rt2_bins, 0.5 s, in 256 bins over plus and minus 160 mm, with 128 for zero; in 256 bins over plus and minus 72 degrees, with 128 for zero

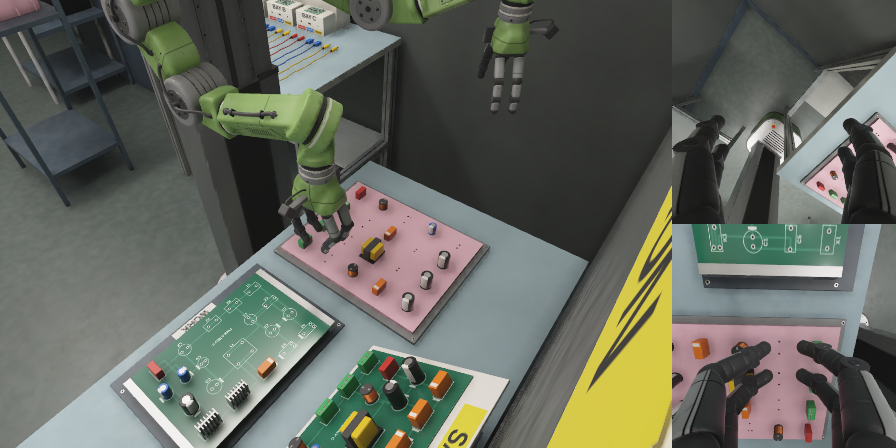R 401 -183 65, 0 -1 -100, -100 -10 0, 28, tips 18 -22 146, 18 22 146, -18 21 147, -18 -22 147. L 472 294 191, 0 0 -100, 64 -77 0, 126, tips 18 74 147, 18 -74 147, -18 -74 147, -18 74 147. Base. Camera 829 -576 682, -49 50 -71, 73 68 -3

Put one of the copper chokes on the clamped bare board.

0 126 218 128 129 128 126 200 128 128 128 128 128 128 128 128 128 128 128 128 128 128 128 128 128 128 0 128 128 128 128 128 128 128 128 128 128 128 128 128 128 128
